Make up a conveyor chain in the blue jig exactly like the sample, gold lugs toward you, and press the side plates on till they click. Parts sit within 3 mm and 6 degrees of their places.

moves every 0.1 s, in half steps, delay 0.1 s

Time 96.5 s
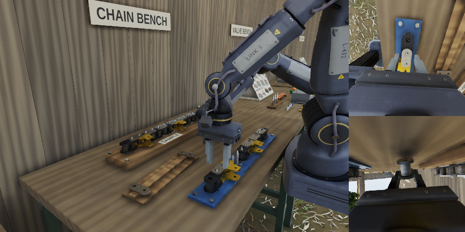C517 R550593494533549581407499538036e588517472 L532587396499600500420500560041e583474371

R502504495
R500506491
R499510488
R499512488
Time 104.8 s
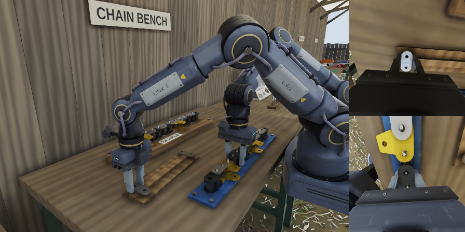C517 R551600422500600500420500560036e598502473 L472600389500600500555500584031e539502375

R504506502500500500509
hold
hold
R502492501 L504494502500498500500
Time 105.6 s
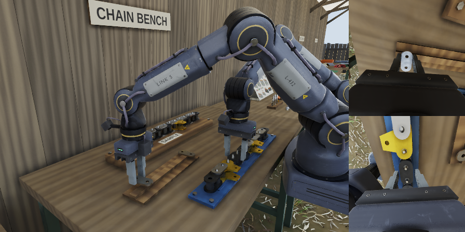C517 R552592423500600500420500560045e599500473 L475592390500600500544500590031e542498376

R548446560 L603456530500438500500
R565478585 L614476535500432500500
R575496598e562462578 L618490535501430498500
R576500599e565468575 L618494535501428498500
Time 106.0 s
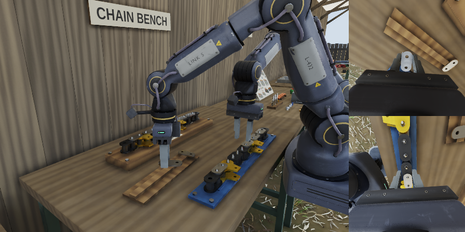C517 R560583434500600500420500560029e610489484 L494585396499600500506500600031e558484376

R577500597 L616498534501428498500
R576500599 L618498535500428500500
R574498596 L614498533501432498500
R571498592 L610498533501438498500
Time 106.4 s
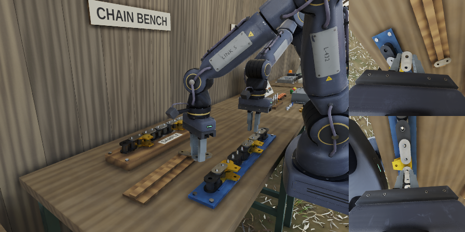C517 R576583454500600500420500560013e626482498 L518584403499600500456499590031e573476375

R563502580 L596498529501450498500
R552508566 L582500523500462500500
R535518544 L556510516500474500500
R523524528 L539518511501482498500
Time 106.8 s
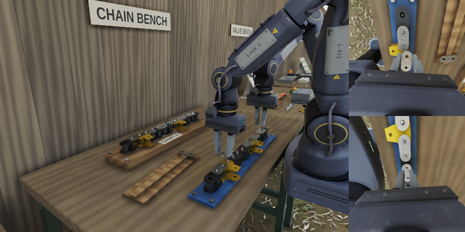C517 R590584473500600500420500560013e642479506 L540585409499600500425499566031e584474371

R510518511 L519514506501490498500
hold
hold
hold
R502500501
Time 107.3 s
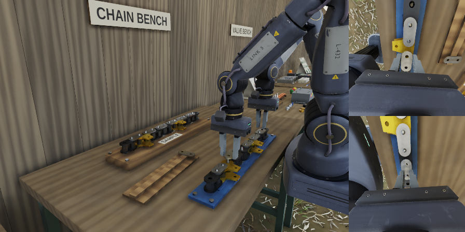C517 R592587475500600500420500560013e643479507 L543587411500600501421500561031e584474371

R502502501
R501512498 L502506501497500501500
R502524496499500502500 L501514503497502501500
R501530498 L501518503
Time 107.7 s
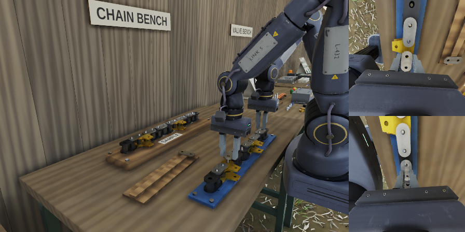C517 R591589475500600500420500560013e642479507 L543588411500600499421500561031e583474372

R503526499 L502516501
R503524499 L503512499
R503530499 L502510501499500502510
R502532501
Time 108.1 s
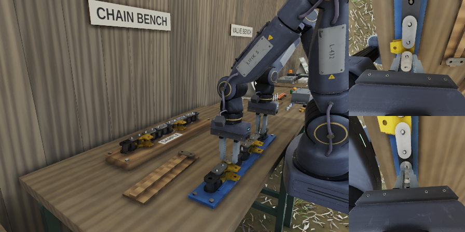C517 R591591475500600500420500560013e639480508 L543591411500600499421500562031e579474374

hold
hold
R502530501
R502520501
R502508501
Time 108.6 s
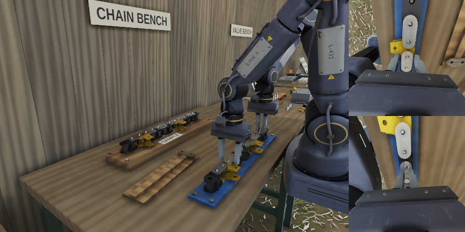C517 R591591475500600500420500560013e639480508 L544592411499600499421500562041e579474374

R503492499
R503478499 L500494500
R503466499 L504478500
R504466502 L507464503501498498472
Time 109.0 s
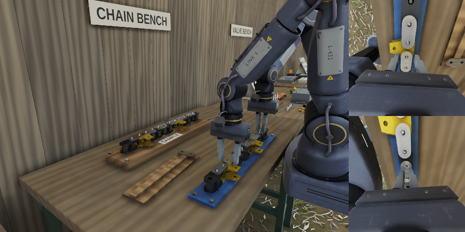C517 R591589475500600500420500560013e641480507 L543592411499600499421500562041e579475374

R504476500 L513470510
L515488515501496498500
R500498500 L512500512
hold
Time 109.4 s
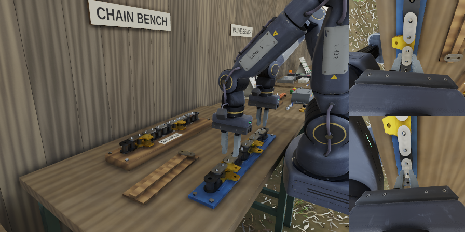C517 R592585475500600500420500560013e645478507 L545587413500600499420500560019e583474372

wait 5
R503500499
hold
hold
R484494476 L501510503501502503500
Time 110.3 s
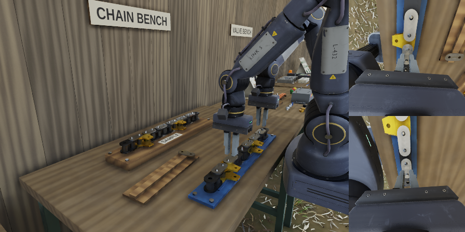C517 R591585475500600500420500560013e645478507 L546587414501600500420501560013e583474372

R465488450 L503522503
R454492436 L502528501502502501500
R455502439 L502526501
R466518452 L502522501
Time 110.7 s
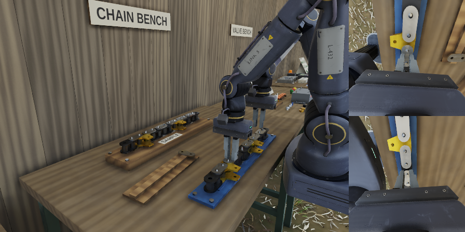C517 R584583465500600500420500560013e637479504 L546591414500600500421500561013e580474374

R480528471 L502528501
R490520489
hold
R501496503500500500500 L500500500500500500500
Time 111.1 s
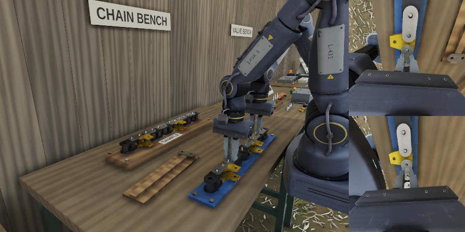C517 R580587460500600500420500560013e628482501 L546591414499600500421499561013e579474374

hold
hold
hold
hold
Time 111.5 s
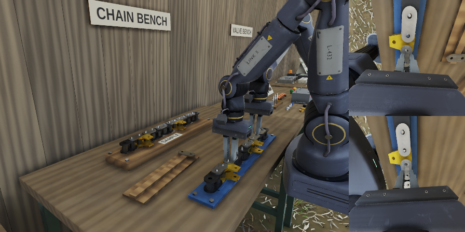C517 R580587460500600500420500560013e628482501 L545591414500600500421500561013e579475374

R503500497 L504504500
L507504499500498500500
R505500498 L502486495
L496466485
L477464464
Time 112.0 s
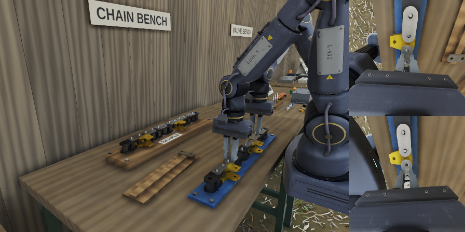C517 R580587460500600500420500560013e628482501 L545590414500600500421500561013e580474374

L464480447
L459492445
L466498452
L477506464
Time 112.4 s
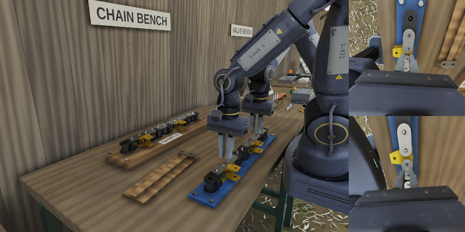C517 R580587460500600500420500560013e629482501 L539586405500600500420500561013e585474370

L484512476
L493508486
L500502496
hold
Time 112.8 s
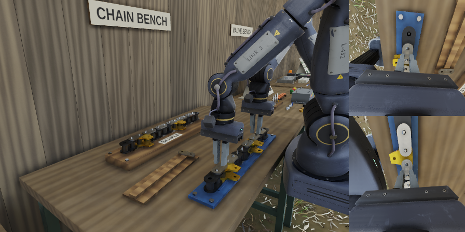C517 R580587460500600500420500560013e628482501 L534587399500600500421500561013e583474371

hold
hold
R500512500 L501510503
R499524502500502500500 L499522502
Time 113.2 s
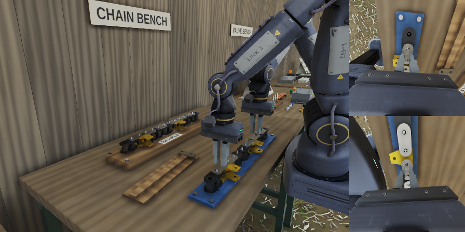C517 R580587460500600500420500560013e628482501 L534587399500600500420500561013e583474371

R500528500 L500526500
R502526501 L502524501
R503524499 L504522502
R503530499 L504528502501500498500
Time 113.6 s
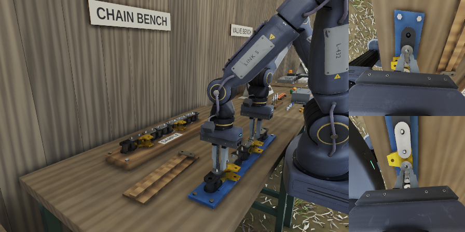C517 R580591460499600500421499561013e626483500 L534591399499600500420499561013e579474373

R503530499 L504530502
L504528502
R502518501 L504518502
R501504498 L503504503
